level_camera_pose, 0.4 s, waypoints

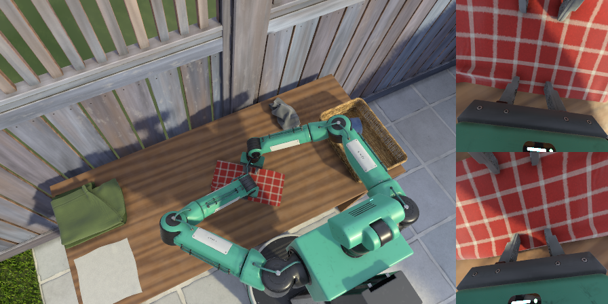R 125 1509 616, -3 99 -15, -97 0 25, 48. L 98 1506 492, 4 99 13, 97 0 -24, 50. Base. Camera 2326, 1 90 43, 100 -1 0
R531877404497599485403500525048 L525877373504599513597500476050 B500500500

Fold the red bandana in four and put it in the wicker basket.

R531879404 L525878373
